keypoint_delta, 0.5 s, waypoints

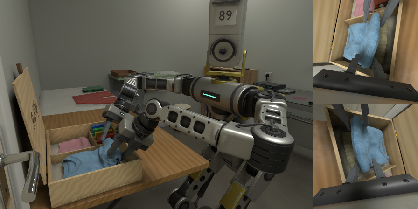R -178 334 698, -31 76 -57, -74 -57 -36, 37. L -127 332 591, -63 76 14, 75 56 34, 37. Base. Camera 423, 0 27 96, 100 -1 0

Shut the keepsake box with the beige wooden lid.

R512472520505502501497497499 L524472498504503502497499499 B500500500
